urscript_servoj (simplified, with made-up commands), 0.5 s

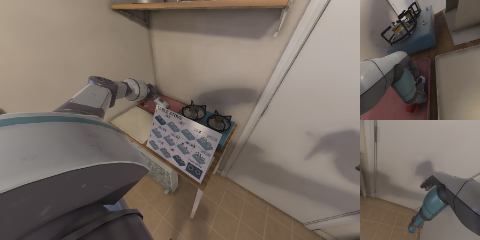R joints 86 64 -81 115 -126 68 -124, 672 -287 245, 0 0 -100, 100 0 0, 119, tips 21 -14 152, 30 130 154, 6 130 154. L joints 73 69 -96 46 147 -63 -101, 579 742 3, 0 0 -100, -57 82 0, 16, tips 24 -32 133, 26 -82 135, 9 -54 93. Torso joints 562. Base. Head 45 42. Camera 96 59 689, 53 53 -67, 71 -71 0
right: servoj([1.5068, 1.1157, -1.4203, 2.0023, -2.1959, 1.1800, -2.1564])
right: rq_move(0)
right: set_thumb([0.021, -0.014, 0.152])
right: set_index([0.030, 0.130, 0.154])
right: set_middle([0.006, 0.130, 0.154])
left: servoj([1.2666, 1.2053, -1.6708, 0.8081, 2.5618, -1.1053, -1.7630])
left: rq_move(220)
left: set_thumb([0.024, -0.032, 0.133])
left: set_index([0.026, -0.082, 0.135])
left: set_middle([0.009, -0.054, 0.093])
set_torso([0.562])
set_base([0.000, 0.000, 0.0000])
set_head([0.7854, 0.7337])

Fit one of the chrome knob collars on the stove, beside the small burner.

right: servoj([1.5075, 1.1152, -1.4200, 2.0024, -2.1960, 1.1810, -2.1561])
right: set_middle([0.006, 0.130, 0.155])
left: servoj([1.2661, 1.2041, -1.6708, 0.8060, 2.5616, -1.1052, -1.7642])
left: rq_move(230)
left: set_thumb([0.024, -0.034, 0.132])
left: set_index([0.026, -0.079, 0.134])
left: set_middle([0.009, -0.053, 0.089])
set_base([0.000, 0.000, -0.0003])
